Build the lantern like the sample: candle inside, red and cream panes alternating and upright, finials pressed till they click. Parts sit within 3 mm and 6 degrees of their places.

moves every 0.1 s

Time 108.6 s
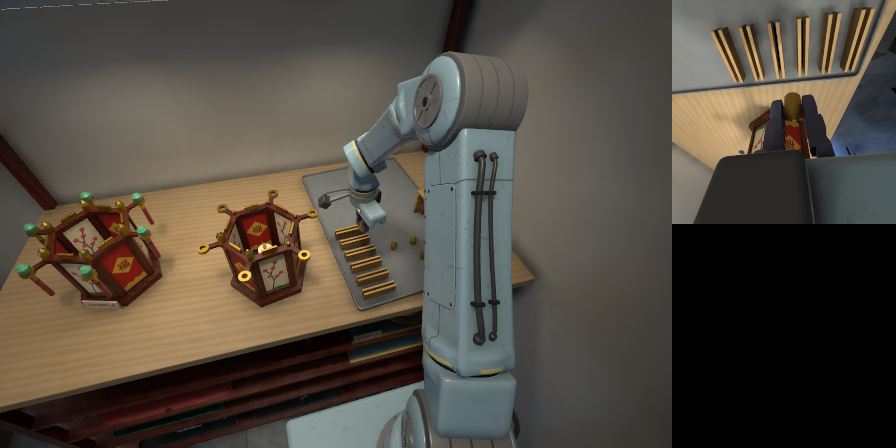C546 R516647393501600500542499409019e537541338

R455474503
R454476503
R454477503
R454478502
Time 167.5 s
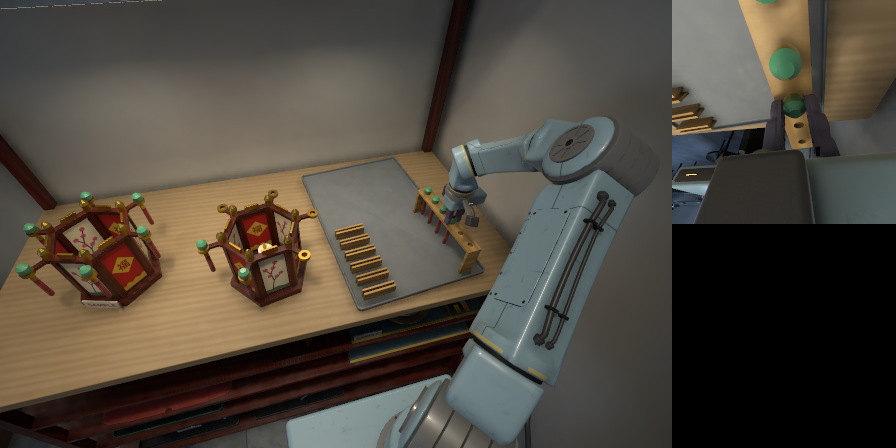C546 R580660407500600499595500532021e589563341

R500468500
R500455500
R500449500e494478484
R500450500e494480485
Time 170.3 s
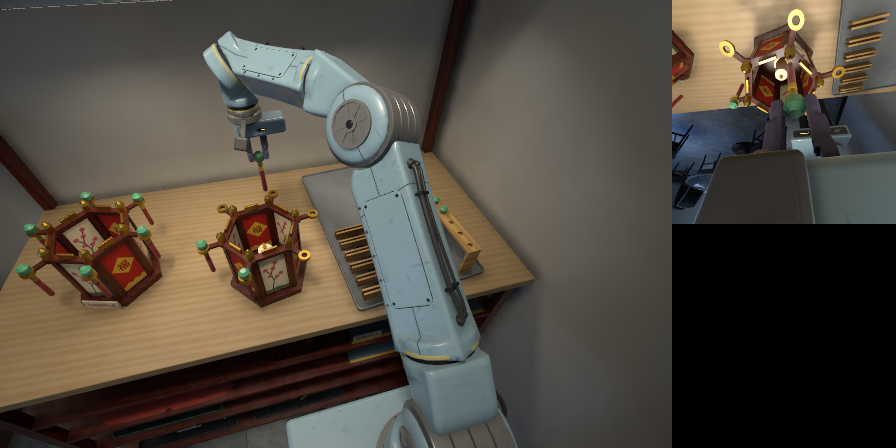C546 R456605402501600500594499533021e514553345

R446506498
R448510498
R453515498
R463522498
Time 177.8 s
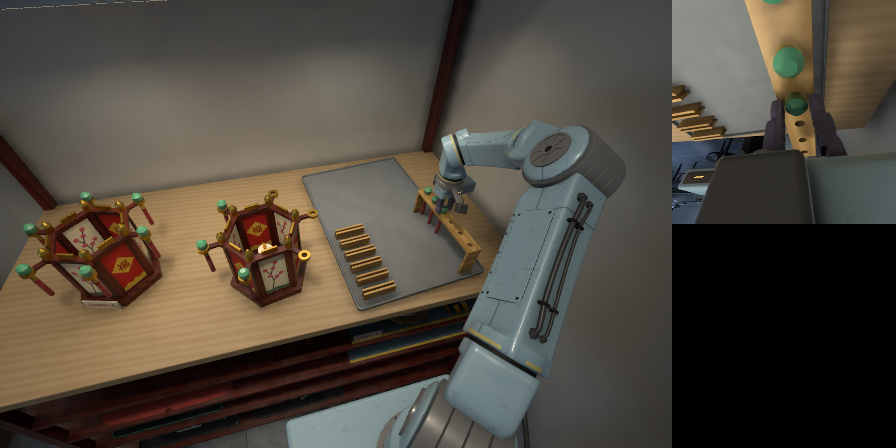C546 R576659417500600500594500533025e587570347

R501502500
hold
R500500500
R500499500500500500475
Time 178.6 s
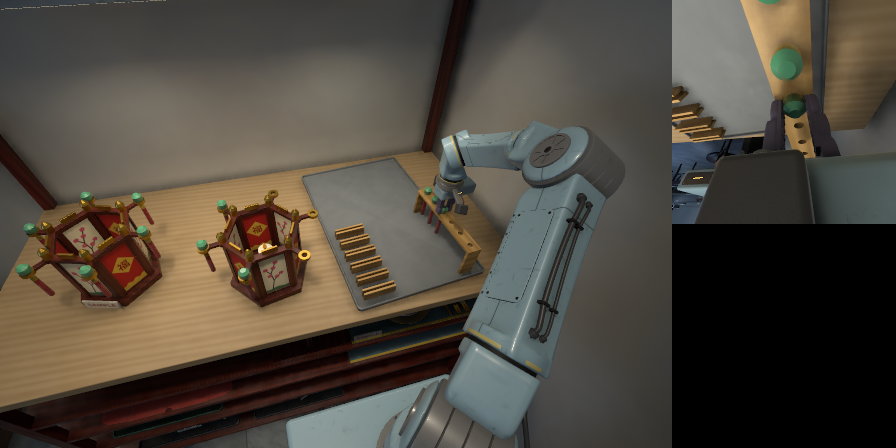C546 R577660417500600500594500533021e588570347

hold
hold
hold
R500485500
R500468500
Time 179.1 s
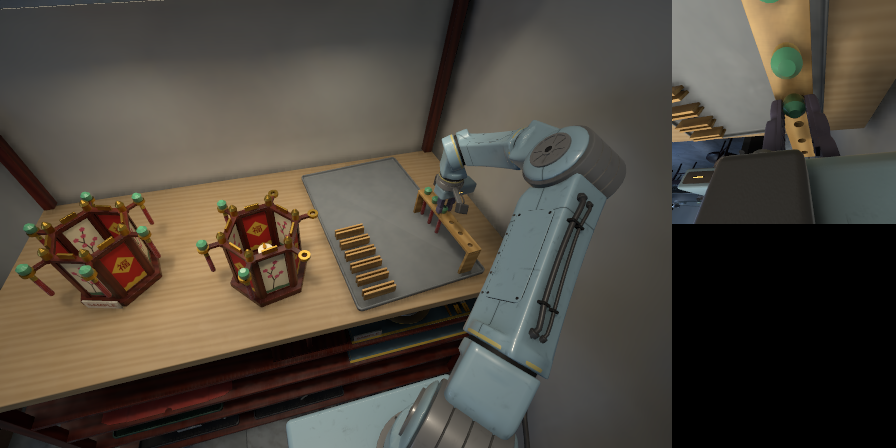C546 R576658417500600500594500533021e587569346

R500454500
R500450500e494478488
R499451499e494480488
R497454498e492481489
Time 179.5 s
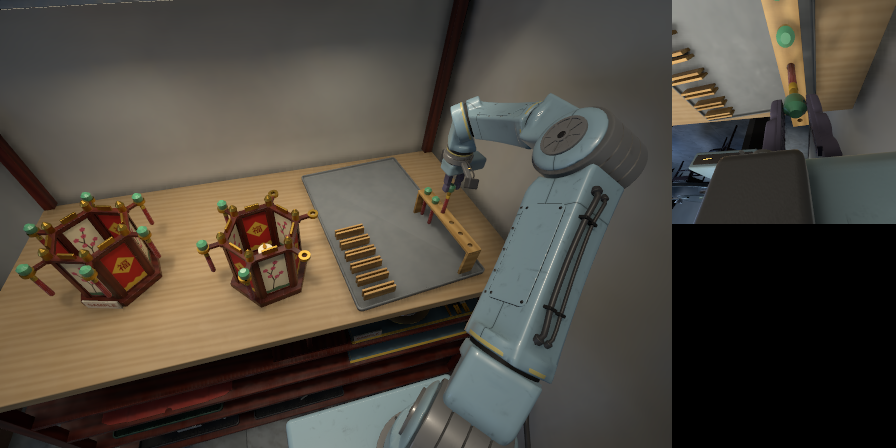C546 R576637417500600500594500533023e584559341

R484462491
R470469484
R461475478
R458480475
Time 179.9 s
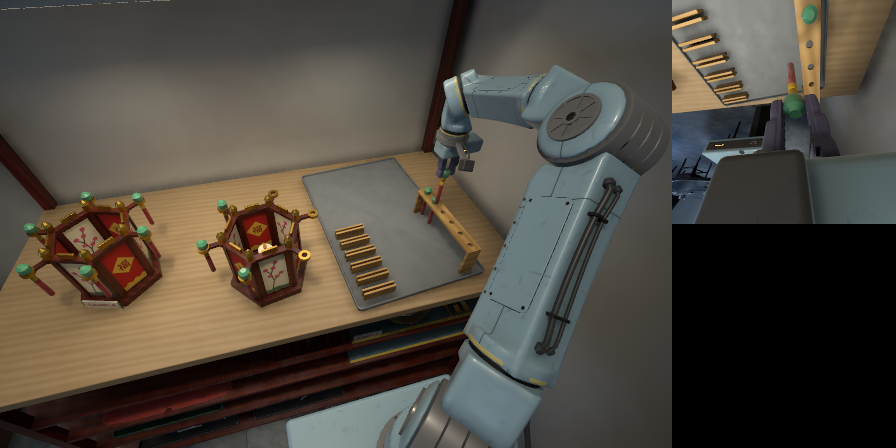C546 R565623411500600500594500533021e578548334

R456484474e484477483
R455486474e484480484
R455488474e482481485
R454489474e480483486
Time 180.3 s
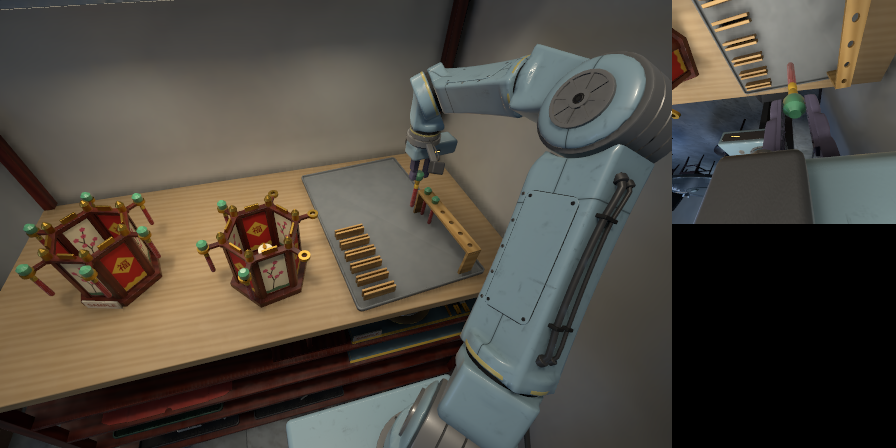C546 R546617399501600500594499533021e570539327

R454490474e479484486
R453491473e479486487
R453492473e480487488
R453493473e479488489
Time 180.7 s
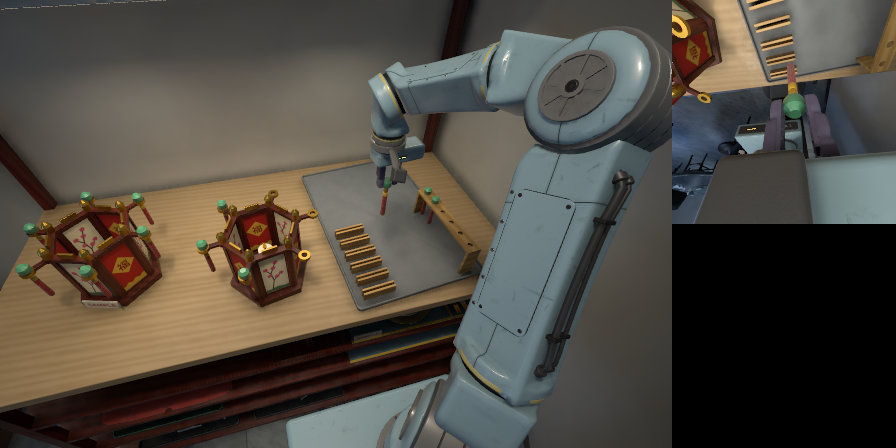C546 R525613387501600500594499533021e561532321

R453495473e479490491
R453496473e480492492
R454497473e480494494
R454499473e480495496
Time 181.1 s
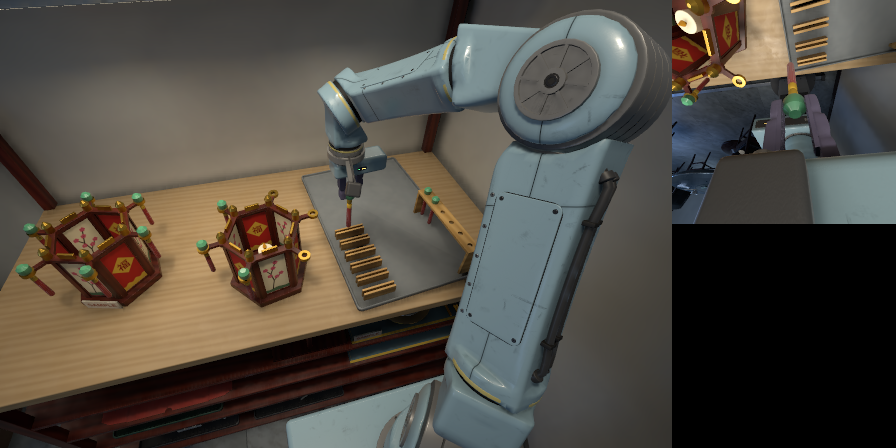C546 R505611375501600500594499533021e551528317

R454502473e480498500
R454506474
R463513479
R474517485
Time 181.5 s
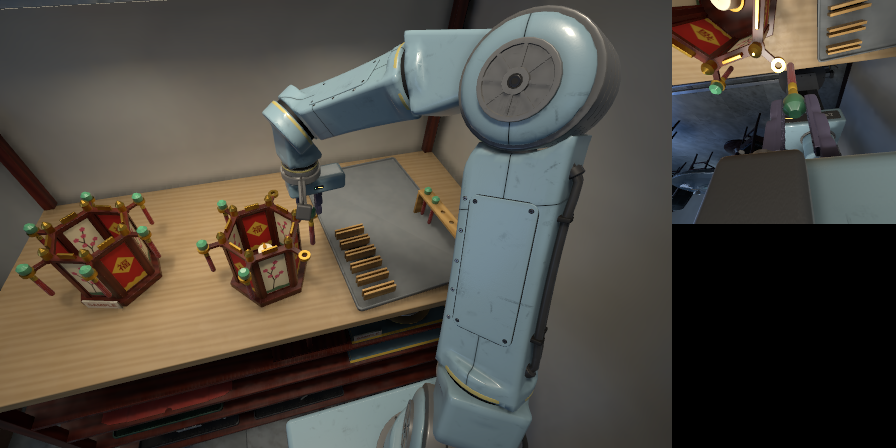C546 R486614364501600500594499533021e543528318

R487512492
hold
hold
hold
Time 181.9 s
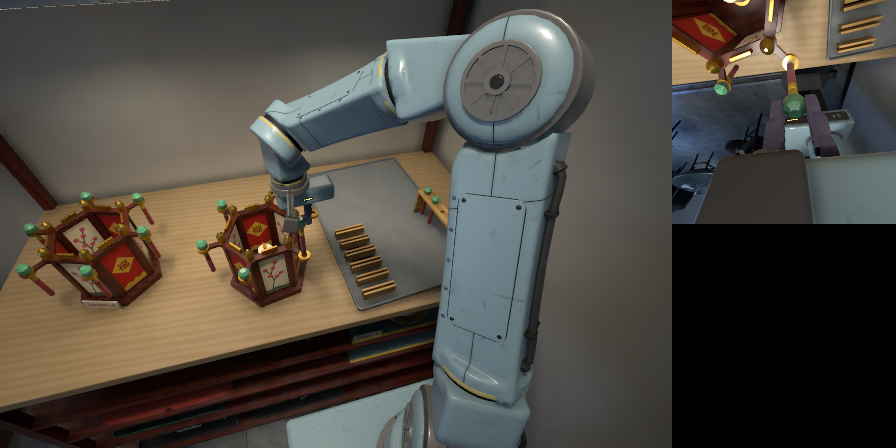C546 R482617362501600500594499533021e541529320

R500503501
R501506501
R501513501
R500520500
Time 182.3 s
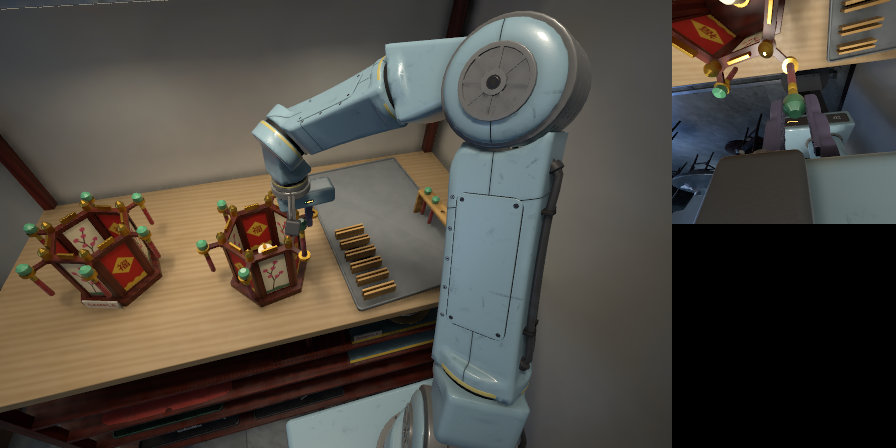C546 R483620363501600500594499533021e541530322

R499528500
R499534500e496512520
R500536499e496514521
R500532499e495512518
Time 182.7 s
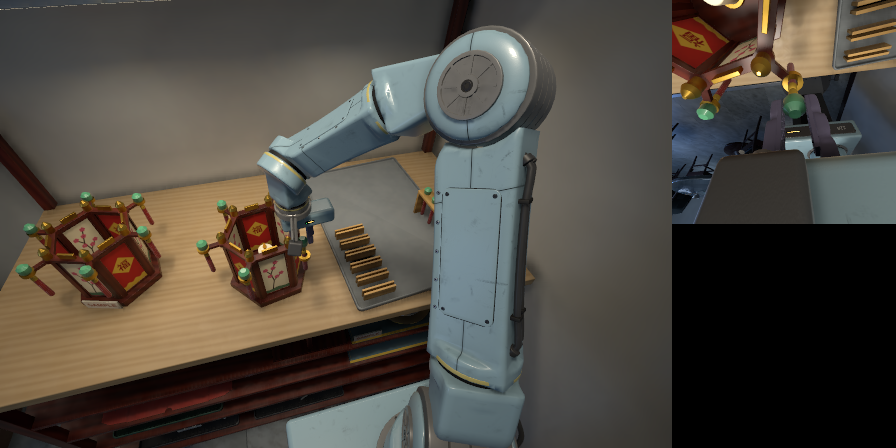C546 R482632362501600500594499533021e539535329

R500523499
R500514500
R500506500
hold
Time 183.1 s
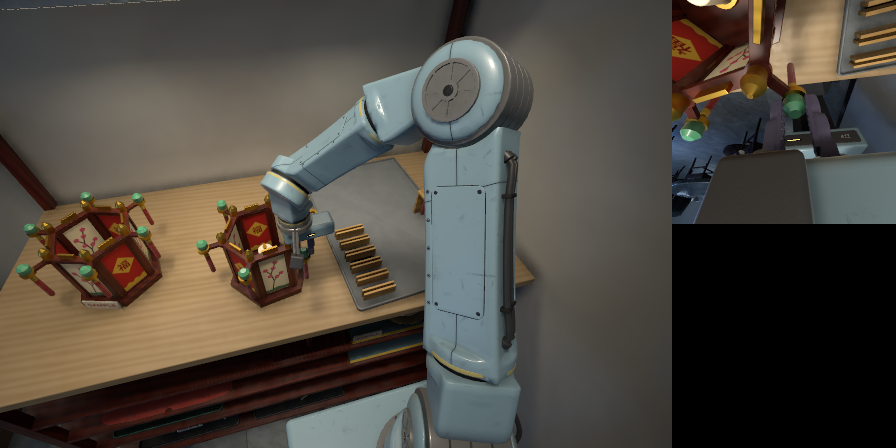C546 R482641362501600500594499533021e537537333

hold
hold
R500501500500500500510
R500501500500500500509
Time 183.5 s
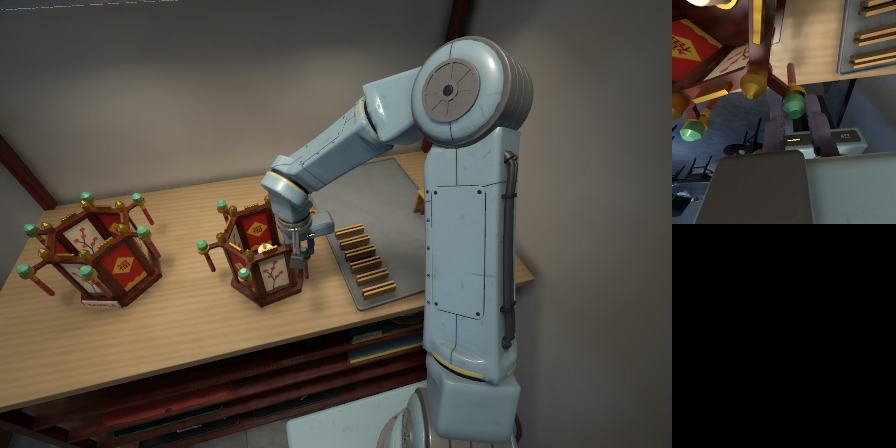C546 R482641362501600500594499533022e537537333

hold
hold
hold
hold
R499496500
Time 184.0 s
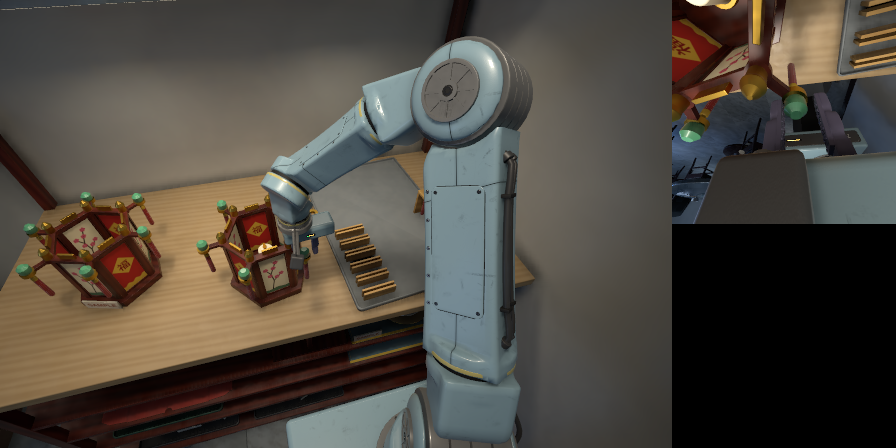C546 R482641362501600500594499533030e537538333

R498490500
R499478500
R502469501
R511471507
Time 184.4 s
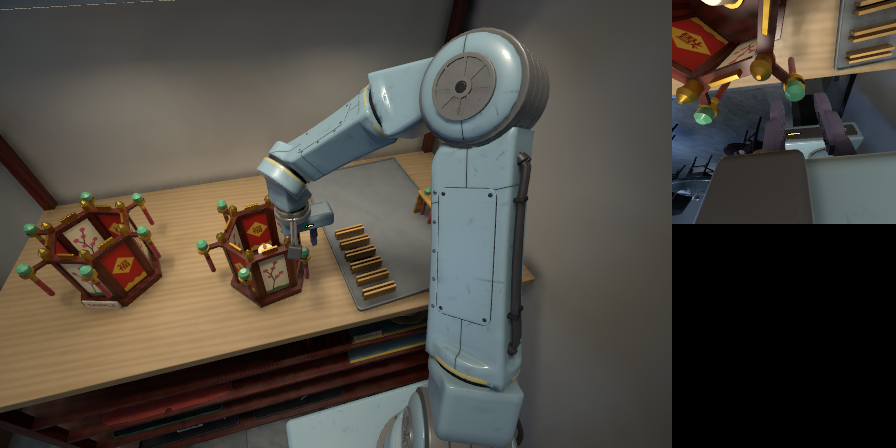C546 R482632362501600500594499533030e539534328

R521479515
R532489523e521500497
R539495529e524504502
R543501532e524506505
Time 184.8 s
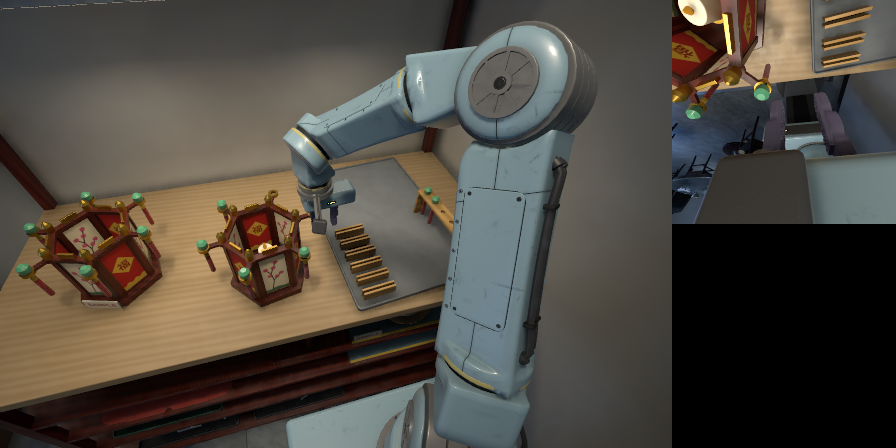C546 R495626372501600500594499533030e547533326

R543504531e523507507
R542506530e522509509
R542507530e521510509
R542508530e521512511
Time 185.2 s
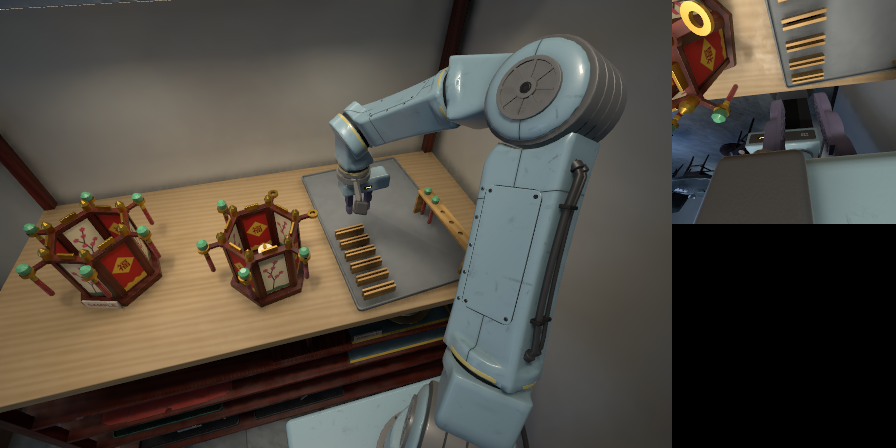C546 R511628383500600500594500533030e557537330

R542509530e521514512
R542510531
R542511530
R542512530
